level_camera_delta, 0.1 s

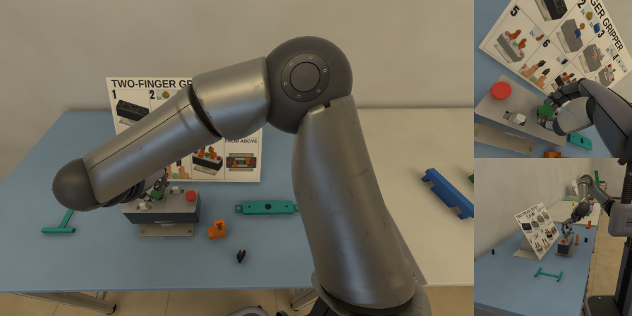R -185 410 254, 0 100 0, 29 0 96, 16, tips 13 24 104, 20 53 105, 5 53 105, -8 36 47. Base. Head -20 49. Camera 539, 0 75 66, 100 0 0

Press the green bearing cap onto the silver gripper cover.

R500500500500500500485t501518495i498491497m500492496r500500500 B500500500
